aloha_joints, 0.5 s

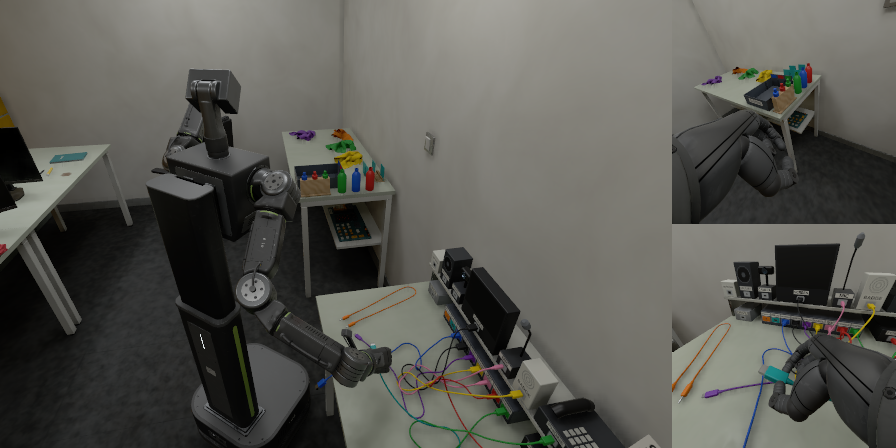R joints -58 12 75 73 116 -69 -40, -29 -581 119, 50 40 -77, 62 -78 0, 5, tips 15 27 91, 15 51 92, 5 38 52, -9 36 46, -18 35 42. L joints 132 12 146 127 -70 -59 -120, 419 304 262, 4 -50 -87, -100 -9 0, 4, tips 15 -27 91, 15 -51 92, 6 -36 62, -8 -34 56, -18 -33 50. Torso joints 821. Base. Camera -666 -812 980, 74 42 -53, 49 -87 1
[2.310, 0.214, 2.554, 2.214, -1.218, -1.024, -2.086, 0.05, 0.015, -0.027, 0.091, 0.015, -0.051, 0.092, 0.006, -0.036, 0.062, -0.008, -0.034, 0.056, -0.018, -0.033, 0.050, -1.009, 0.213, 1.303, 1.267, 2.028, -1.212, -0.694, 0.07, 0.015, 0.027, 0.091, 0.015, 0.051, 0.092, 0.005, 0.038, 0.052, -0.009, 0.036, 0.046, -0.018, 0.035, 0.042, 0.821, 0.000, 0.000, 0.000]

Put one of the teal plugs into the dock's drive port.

[2.310, 0.214, 2.554, 2.214, -1.217, -1.024, -2.086, 0.05, 0.015, -0.027, 0.091, 0.015, -0.051, 0.092, 0.006, -0.036, 0.062, -0.008, -0.034, 0.056, -0.018, -0.033, 0.050, -1.050, 0.265, 1.413, 1.179, 2.184, -1.336, -0.545, 0.00, 0.016, 0.039, 0.085, 0.017, 0.039, 0.085, 0.005, 0.038, 0.052, -0.009, 0.036, 0.046, -0.018, 0.034, 0.043, 0.821, 0.000, 0.000, 0.000]
